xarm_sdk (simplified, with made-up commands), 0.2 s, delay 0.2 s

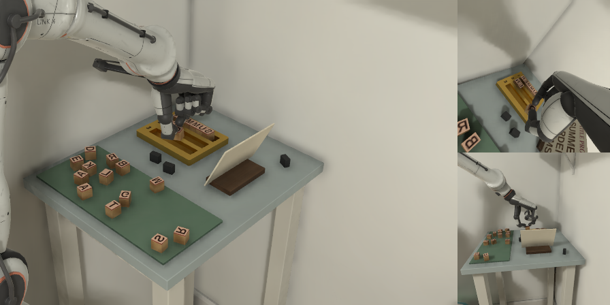R 661 71 78, 7 -5 -100, 99 15 6, 4, tips 25 48 155, 26 83 157, 9 64 89, -14 60 79, -31 60 72. Camera -270 -539 769, 74 38 -55, 49 -87 6
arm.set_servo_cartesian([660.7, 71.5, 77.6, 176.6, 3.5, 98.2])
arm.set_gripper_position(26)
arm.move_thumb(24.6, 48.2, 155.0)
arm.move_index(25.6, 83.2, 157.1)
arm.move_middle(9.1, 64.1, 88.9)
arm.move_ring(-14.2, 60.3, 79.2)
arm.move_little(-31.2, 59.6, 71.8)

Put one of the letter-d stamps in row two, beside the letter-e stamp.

arm.set_servo_cartesian([677.7, 80.0, 76.1, 176.8, 3.1, 112.0])
arm.set_gripper_position(0)
arm.move_thumb(24.9, 53.1, 152.3)
arm.move_index(26.1, 78.7, 154.4)
arm.move_middle(9.1, 63.4, 89.1)
arm.move_ring(-14.3, 60.5, 79.6)
arm.move_little(-30.6, 59.6, 71.8)
